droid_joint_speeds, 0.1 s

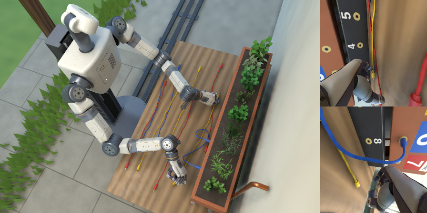R joints 39 22 -27 80 -20 -88 7, 656 -394 62, -12 -73 -67, 99 -17 0, 15, tips 17 26 106, 17 68 108, 6 43 74, -10 40 66, -22 39 60. L joints 43 8 -44 75 -15 -87 1, 669 169 22, 8 75 -66, -95 25 17, 56, tips 15 2 125, 15 -95 125, 6 -43 74, -10 -40 66, -21 -39 60. Torso joints 662. Base. Camera 799 -553 1422, -26 35 -90, 91 40 -10

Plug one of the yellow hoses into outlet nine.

[0.00, 0.00, 0.00, -0.01, 0.00, 0.00, 0.00, 0.84, 0.000, 0.000, 0.000, 0.000, 0.000, 0.000, 0.000, 0.000, 0.000, 0.000, 0.000, 0.000, 0.000, 0.000, 0.000, -0.06, 0.11, 0.05, 0.23, -0.02, 0.05, 0.05, 0.58, 0.001, -0.031, -0.059, 0.000, 0.015, -0.019, 0.000, 0.000, 0.000, 0.000, 0.000, 0.000, 0.000, 0.000, 0.000, 0.000, 0.000, 0.000, 0.00]
